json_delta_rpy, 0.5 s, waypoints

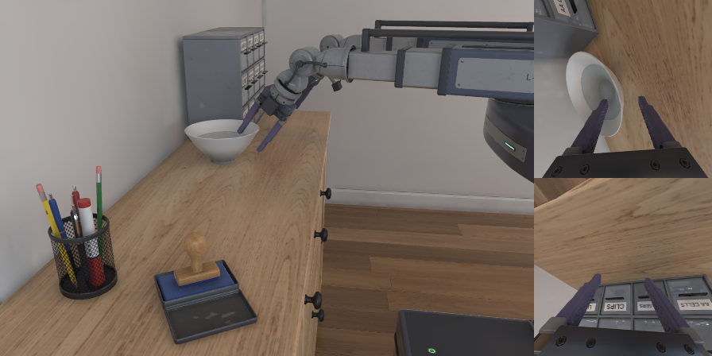R 651 -400 68, 53 -21 -82, 36 93 0, 80. L 706 -35 72, 57 -18 -80, -77 24 -59, 56. Camera 485 1051 398, 16 -92 -36, -99 -16 -1

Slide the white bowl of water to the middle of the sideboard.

{"right": {"position": {"x": -0.1, "y": 0.7, "z": -0.5}, "rotation": {"roll": 0.2, "pitch": 0.2, "yaw": 0.5}}, "left": {"position": {"x": 0.0, "y": 0.2, "z": 0.1}, "grip": 0.11}}
